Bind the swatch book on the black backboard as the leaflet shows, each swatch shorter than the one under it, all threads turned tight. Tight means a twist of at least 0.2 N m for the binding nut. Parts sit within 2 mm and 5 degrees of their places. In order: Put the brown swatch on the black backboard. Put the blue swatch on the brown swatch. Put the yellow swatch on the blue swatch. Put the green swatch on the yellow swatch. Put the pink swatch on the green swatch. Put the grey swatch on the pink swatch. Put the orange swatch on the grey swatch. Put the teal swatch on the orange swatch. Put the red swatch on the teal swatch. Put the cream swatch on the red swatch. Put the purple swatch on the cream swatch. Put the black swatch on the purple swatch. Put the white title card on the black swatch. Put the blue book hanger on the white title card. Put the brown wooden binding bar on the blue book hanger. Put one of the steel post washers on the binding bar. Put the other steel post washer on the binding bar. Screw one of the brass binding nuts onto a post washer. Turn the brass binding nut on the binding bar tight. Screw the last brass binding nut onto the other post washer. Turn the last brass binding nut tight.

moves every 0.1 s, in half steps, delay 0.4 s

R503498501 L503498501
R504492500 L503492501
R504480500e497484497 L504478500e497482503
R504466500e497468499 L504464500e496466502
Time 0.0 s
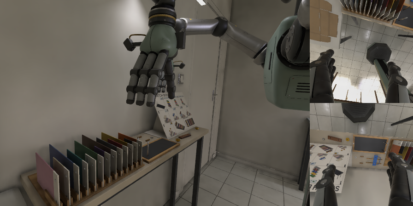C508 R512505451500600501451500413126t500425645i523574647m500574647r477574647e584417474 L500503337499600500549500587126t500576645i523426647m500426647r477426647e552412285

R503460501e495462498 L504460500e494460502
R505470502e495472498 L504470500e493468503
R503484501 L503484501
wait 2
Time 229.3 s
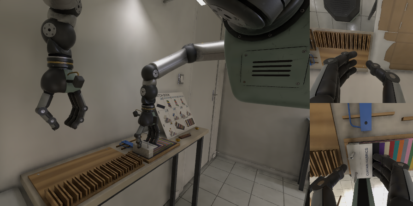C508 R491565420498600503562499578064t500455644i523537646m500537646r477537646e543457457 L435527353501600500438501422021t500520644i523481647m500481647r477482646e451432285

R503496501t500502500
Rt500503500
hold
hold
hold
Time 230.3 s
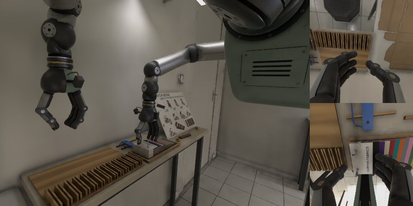C508 R491562419496600495562506578069t500455644i523542646m500542646r477542646e547456461 L435527353501600500438501422021t500520644i523481647m500481647r477482646e451432285

Rt500487503i500528499m500515502r500529499
Rt500478502i500547491m500522502r500543494
Rt500475500i500545487m500526499r500542489
Rt500482499i500531486m500519498r500532486
Ri500515490r500517489
Rt500492498i500507494r500508494
Rt500496499i500505496
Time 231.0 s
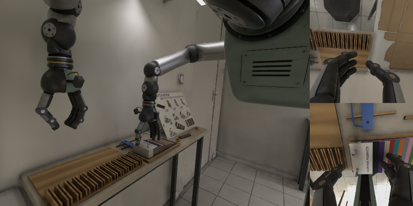C508 R491562419496600495562506578101t500441647i523577644m500559649r477576645e547456461 L435527353501600500438501422021t500520644i523481647m500481647r477482646e451432285

R503498501500502500500t500499499i500507494m500498500r500506495
R501490502500508500500t500505499m500495500
R498482504500516500500t500508499m500492500
R496470508499526498500t500510499m500490500
R493462512499534498500t500510500m500489500e505482504
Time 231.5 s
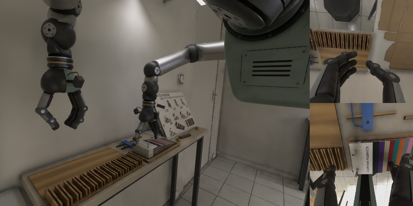C508 R491562419496600495562506578126t500425646i523598633m500574647r477598633e547456461 L435527353501600500438501422021t500520644i523481647m500481647r477482646e451432285

R492458513499538498500t500509500m500489500e505478504
R493460512499538498500t500507500m500489500
R492472513499538498500t500506500m500489500
R493486512499538498500t500506500m500489500
R492494510499538498500t500507500m500489500
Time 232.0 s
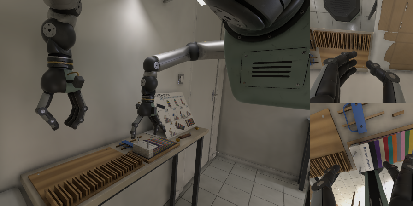C508 R489555421496600495578506562106t500437645i523601630m500560647r477603629e548454462 L435527353501600500438501422021t500520644i523481647m500481647r477482646e451433285

R492498510501538497500t500508500m500489500
R492498510501538497500t500508500m500489500
R492498510499536498500t500509500m500488500
R493498512499536498500t500509500m500488500e492492491
R493498512499538498500t500509499m500495499e492486491
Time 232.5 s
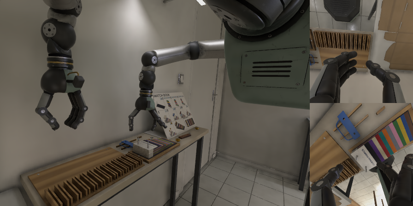C508 R486550425496600495595505529081t500446646i523601630m500544647r477603629e549452462 L435527353501600500438501422021t500520644i523481647m500481647r477482646e451433285

R491498511499538498500t500509499m500495499e495494496
R493500512499538498500t500509500m500496500e495508496
R493498512499538498500t500510500
R493500512499538498500t500511500e493500493
R492500510499538498500t500503499i500501499m500495499e492488491
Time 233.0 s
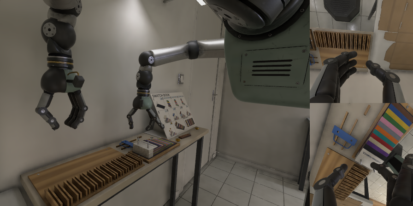C508 R483550427496600496600503494055t500457645i523601630m500530647r477603629e547452461 L435527353501600500438501422021t500520644i523481647m500481647r477482646e451432285

R492496510499538498500t500506498i500499501m500489497r500498502
R492496510501538497500t500502500i500501499m500501500r500500499
R493498512501538497500t500502500m500499500
R493500512500538500500t500502501m500506502
R493500512500538500500i500502498r500504496e493500493
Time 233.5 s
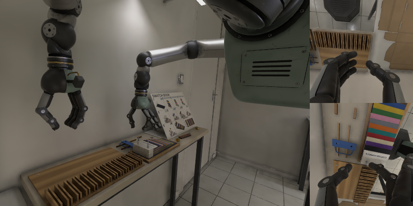C508 R480550431497600496591501458039t500468645i523601630m500525646r477603629e546452460 L435527353501600500438501422021t500520644i523481647m500481647r477482646e451432285

R493498512499538498500r500504496e491488489
R491496511499538498500r500504496
R492500510499538498500m500501500
R493498512500538500500i500503497
R493500512500538500500
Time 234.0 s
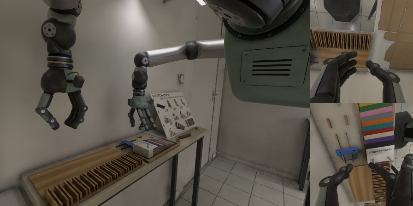C508 R478550434497600497570500428037t500471645i523601631m500525647r477599632e545453459 L435527353501600500438501422021t500520644i523481647m500481647r477482646e451432285

R492498513499538498500r500504496e489492488
R493498512501538497500
R492496510501538497500
R491498508499538498500r500504496
R493500512500538500500
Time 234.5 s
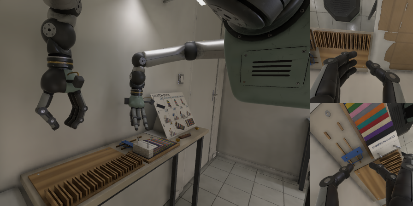C508 R475550437497600497539498408037t500472645i523601631m500527647r477599633e544454458 L435527353501600500438501422021t500520644i523481647m500481647r477482646e451432285

R495500513500538500500e493506493
R493498512499538498500r500504496e487492485
R492498510499538498500
R492500510500536500500
R493512512500536500500
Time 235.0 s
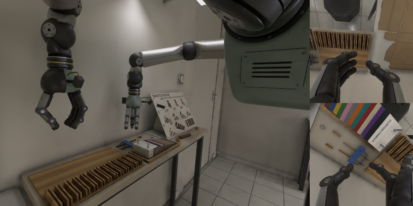C508 R472550440498600498504498400037t500472645i523601631m500527647r477598633e542454456 L435527353501600500438501422021t500520644i523481647m500481647r477482646e451433285

R495526511499536498500r500504496
R495540511499534498500
R494552509502534499500
R494556509502532499500
R496552508500530500500r500504496
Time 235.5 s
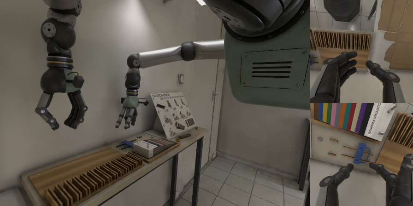C508 R469552443498600498469497405037t500472645i523601631m500527647r477598633e540455454 L435527353501600500438501422021t500520644i523481647m500481647r477482646e451433285

R497542507500526500500
R499528506500518500500
R501512502
R503502501501502502500r500504496
hold
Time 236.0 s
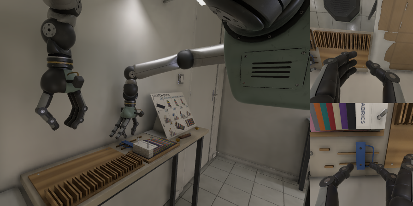C508 R467566446499600498441498419037t500472645i523601631m500527647r477598634e537466449 L435527353501600500438501422021t500520644i523481647m500481647r477482646e451433285

hold
hold
hold
Rr500504497
hold
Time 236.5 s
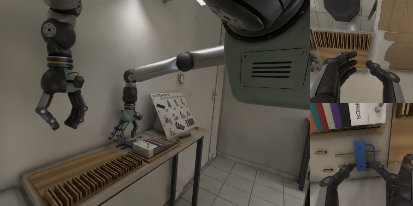C508 R466569446499600498436498423037t500472645i523601631m500527647r477597634e536470447 L435527353501600500438501422021t500520644i523481647m500481647r477482646e451433285

hold
R504508499r500504496
R506520498498500501500
R506524498r500504497
R506518501
R503510501
Rr500501499
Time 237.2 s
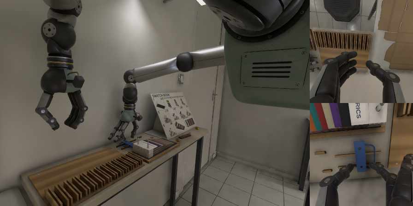C508 R466571446499600498437498423037t500472645i523601631m500527647r477600632e536470447 L435527353501600500438501422021t500520644i523481647m500481647r477482646e451433285

hold
hold
hold
R504498499
hold
hold
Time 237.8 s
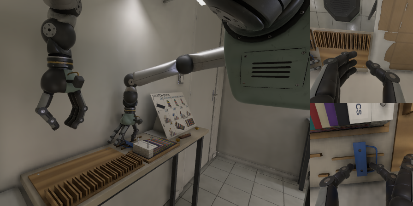C508 R466574446498600498437497423037t500472645i523601631m500527647r477602629e536473446 L435527353501600500438501422021t500520644i523481647m500481647r477482646e451433285

R504500499
R504504499
R504506499
R504508499
R504510499
R504510499
R504508499
R504508499
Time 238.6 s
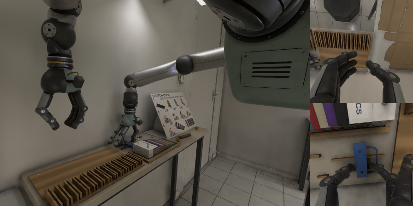C508 R466576446498600498437497423037t500472645i523601631m500527647r477602629e536474446 L435527353501600500438501422021t500520644i523481647m500481647r477482646e451433285

R504498499
hold
R503498501
hold
hold
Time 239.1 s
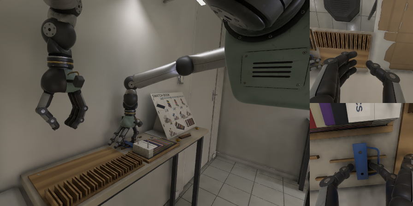C508 R466577446498600498436498423037t500472645i523601631m500527647r477602629e535475445 L435527353501600500438501422021t500520644i523481647m500481647r477482646e451433285

hold
hold
Rt500502500i500502498m500497500
Rt500505500m500494500
Rt500509500m500491500
Rt500510500m500494500
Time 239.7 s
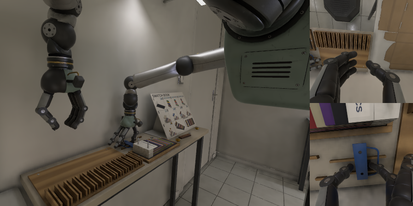C508 R466577446498600498437497423037t500472645i523601631m500527647r477602629e535475445 L435527353501600500438501422021t500520644i523481647m500481647r477482646e451433285

Rt500505500m500494500
Rt500502499i500502498m500494498
Rt500504498i500499500m500488496r500496504
Rt500507497i500496503m500484494r500494505
Rt500508497i500494505r500494505
Rt500510497i500495504m500485495r500494505
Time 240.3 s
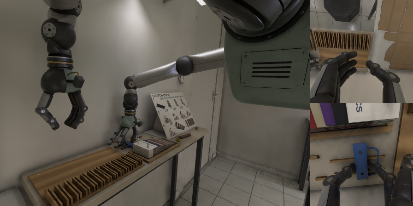C508 R466577446498600498437497423026t500478646i523600632m500522648r477602629e535475445 L435527353501600500438501422021t500520644i523481647m500481647r477482646e451433285

Ri500497502r500494505
Ri500497502r500493505
hold
R504496499i500497502
R504486499r500496502
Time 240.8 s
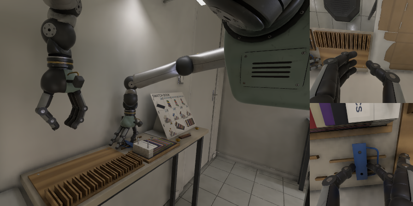C508 R466577446498600498437497423025t500477645i523592638m500520647r477596635e535475445 L435527353501600500438501422021t500520644i523481647m500481647r477482646e451433285

R504470499r500495503
R506442494
R509418489500498500500r500495503
R512402482e511430519
R517400472500500500500e508416516
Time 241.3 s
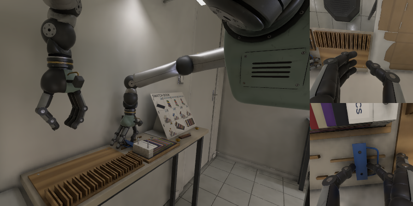C508 R466576446498600498437497423025t500477645i523588641m500520647r477588640e536474446 L435527353501600500438501422021t500520644i523481647m500481647r477482646e451433285

R529426449e511436512
R539460426e508460509
R548486410e502472499
R547496406e498488497
R544514418e494512494
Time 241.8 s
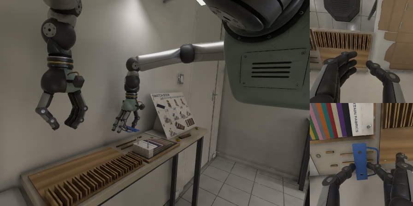C508 R469553440497600498437497422025t500477645i523587641m500520647r477582644e539458453 L435527353501600500438501422021t500520644i523481647m500481647r477482646e451433285

R534522436e489518488
R523526458
R512522478
R506512491
hold
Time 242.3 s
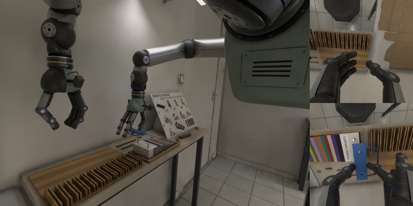C508 R480552417498600498437497422025t500477645i523587641m500520647r477582644e540452454 L435527353501600500438501422021t500520644i523481647m500481647r477482646e451432285

R504498499500498500500
hold
R503498501
hold
hold
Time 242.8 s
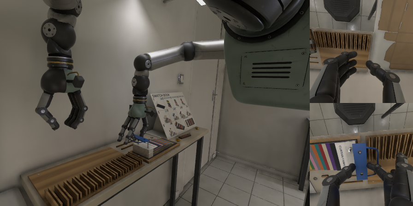C508 R482556413498600498437497422025t500477645i523587641m500520647r477582644e539456452 L435527353501600500438501422021t500520644i523481647m500481647r477482646e451433285

hold
R512502511497500499500
R519504521496502498500
R521506527496502498500
R520504525496500498500
R514502514
hold
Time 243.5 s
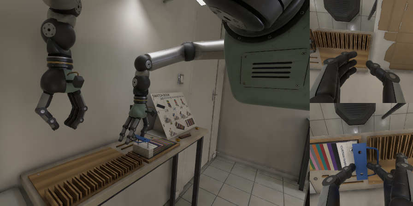C508 R483557414499600497438497422025t500477645i523587641m500520647r477582644e540456453 L435527353501600500438501422021t500520644i523481647m500481647r477482646e451433285

hold
hold
hold
hold
hold
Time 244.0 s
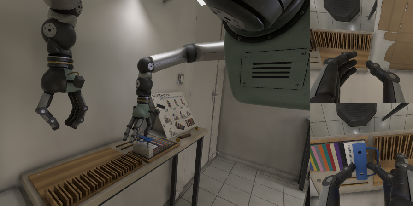C508 R486558418500600495437496422025t500477645i523587641m500520647r477582644e544457457 L435527353501600500438501422021t500520644i523481647m500481647r477482646e451433285

hold
hold
R502502499502500499500
R502506499
R503510498
R503510501
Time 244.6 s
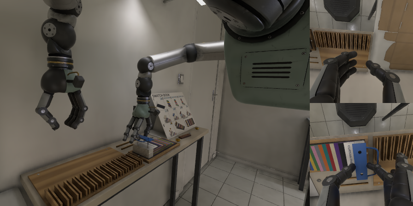C508 R486558418500600495437496422025t500477645i523587641m500520647r477582644e543457457 L435527353501600500438501422021t500520644i523481647m500481647r477482646e451433285

R503508501
R503508501
hold
hold
hold
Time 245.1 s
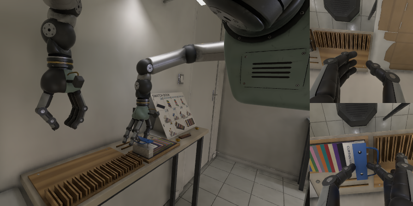C508 R486560418501600496437497422025t500477645i523587641m500520647r477582644e543458456 L435527353501600500438501422021t500520644i523481647m500481647r477482646e451433285

R503506501
R503514501
R503514501
R503510501t500507498m500489497
R503504501t500502499m500496499
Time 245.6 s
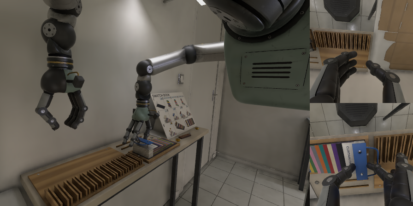C508 R486561418501600496437497422025t500477645i523587641m500520647r477582644e542459456 L435527353501600500438501422021t500520644i523481647m500481647r477482646e451433285

Rt500499500m500501500
hold
Rt500499500m500501500
Rt500499500
Rt500497500m500502500
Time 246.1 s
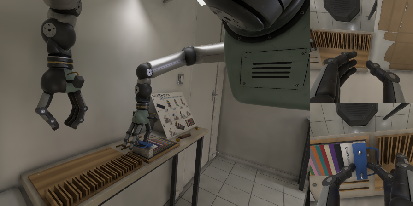C508 R486564418501600496437497422026t500477645i523587641m500520647r477582644e542461456 L435527353501600500438501422021t500520644i523481647m500481647r477482646e451433285

Rt500494500i500505497m500506499r500507496
Rt500496500i500508494m500505499r500512493
Rt500498500r500512492
R503496501i500508494m500501500r500510493
R503482501i500509493r500508494
R504466499i500507494r500508493
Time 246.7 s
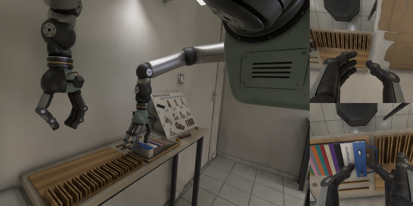C508 R486564418501600496437497422035t500472645i523589640m500525647r477585642e542461456 L435527353501600500438501422021t500520644i523481647m500481647r477482646e451433285

R504458499
R503462501i500502498e501474502
R503476501i500504497r500503498
Rr500502498
Ri500503497r500504496
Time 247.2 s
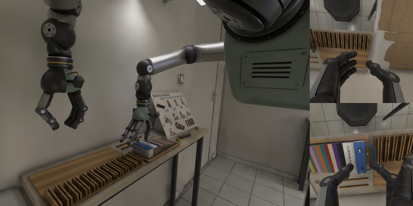C508 R486559418501600496437497422038t500471645i523601631m500527647r477599632e543459457 L435527353501600500438501422021t500520644i523481647m500481647r477482646e451433285

R503498501i500501499
hold
Rt500494502i500496503m500506502r500497502
Rt500478504i500487510m500521504r500488509
Rt500462502i500478514m500537502r500478514
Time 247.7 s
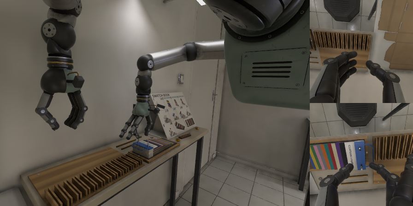C508 R486556418501600496437497422038t500471645i523603629m500527647r477601631e543455457 L435527353501600500438501422021t500520644i523481647m500481647r477482646e451433285

Rt500461499i500476514m500539498r500477514
Rt500469496i500482510m500525497r500482510
Rt500483496i500490505m500515496
Rt500491497m500507498
hold
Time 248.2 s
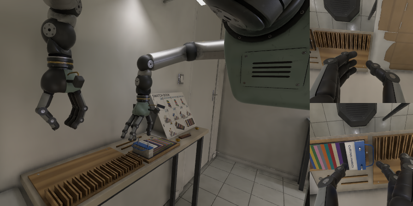C508 R486555418501600496437497422086t500448649i523588640m500552651r477588639e543455457 L435527353501600500438501422021t500520644i523481647m500481647r477482646e451433285

Rt500499499i500497500m500499500r500497500
R514498507500494500500t500504499i500494500m500494500r500494500
R527498515500488500500t500508500i500492500m500491500r500492500
R542496527501482502500t500510500i500490500m500489500r500490500
R555496535501474502500t500510500i500490500m500489500r500490500
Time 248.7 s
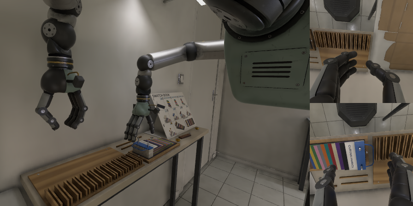C508 R486555418501600496437497422126t500426645i523574646m500574647r477574647e543455457 L435527353501600500438501422021t500520644i523481647m500481647r477482646e451433285

R560496542498470501500t500508500i500489500m500489500r500489500
R558498543498470501500t500507500i500489500m500489500r500489500
R557498546501470502500t500506500i500489500m500489500r500489500e550482534
R555498545501472502500t500506500i500489500m500489500r500489500e549482530
R553498546500472500500t500507499i500488500m500489500r500489500e547488526
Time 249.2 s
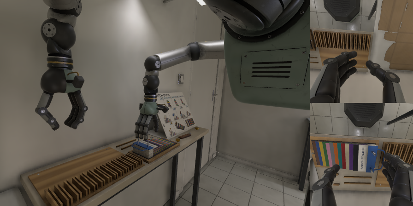C508 R495555425501600496451497413105t500437646i523561647m500559647r477560647e550453463 L435527353501600500438501422021t500520644i523481647m500481647r477482646e451433285

R553498546500470500500t500508499i500488500m500489500r500489500
R556500547500470500500t500509499i500488500m500489500r500489500
R557500549500470500500t500510500i500489500m500488500r500488500
R551498548500470500500t500510500i500488500m500488500r500488500
R551498548501470502500t500510500i500494500m500495500r500489500
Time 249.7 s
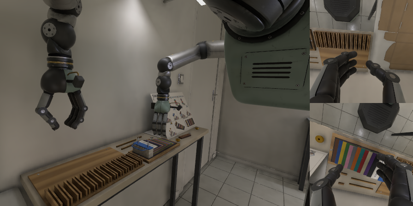C508 R510555437501600496477497403080t500446646i523544647m500543647r477544647e564449473 L435527353501600500438501422021t500520644i523481647m500481647r477482646e451433284

R551500550501470502500t500510500i500495500m500495500r500495500e553488515
R546498554500470500500t500511500i500496500m500496500r500496500
R546498554500472500500t500512500
R544498555500472500500t500501500i500498500
R544500555500470500500t500504499i500496499m500497499r500497499
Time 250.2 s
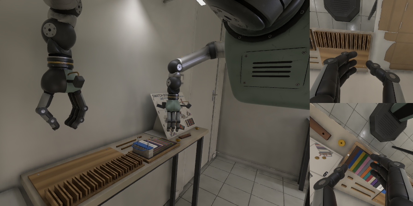C508 R524555450501600497506497400053t500458645i523530647m500529647r477528647e580448479 L435527353501600500438501422021t500520644i523481647m500481647r477482646e451433285

R544498555501470502500t500502500i500499500m500500499r500499500e553514508
R545498552501470502500t500505500e555514506
R545500552500470500500t500505500m500501500r500501500
R539506551500472500500t500502499i500499499m500499500r500499499
R535516544500476500500t500505499i500497499m500497500r500497499e534526504
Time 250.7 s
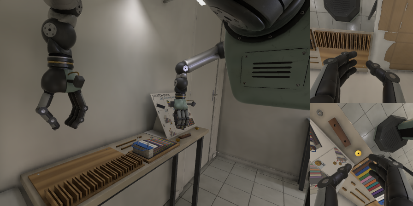C508 R536555465502600497534497406040t500467645i523525646m500525647r477525647e596446482 L435527353501600500438501422021t500520644i523481647m500481647r477482646e451433285

R527528540501480502500t500502500i500501500m500500501r500501500
R522540533503482501500i500501501
R518544531502484499500
R516540530500486500500i500501500m500501500r500501500e507530503
R513532523501488502500e508528502
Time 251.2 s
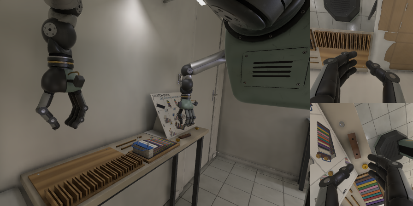C508 R547557479502600497557496418034t500473644i523524646m500524646r477524646e609450483 L435527353501600500438501422021t500520644i523481647m500481647r477482646e451433285

R512522514501492502500e502520499
R507510507e497506499
Re498502501
hold
hold
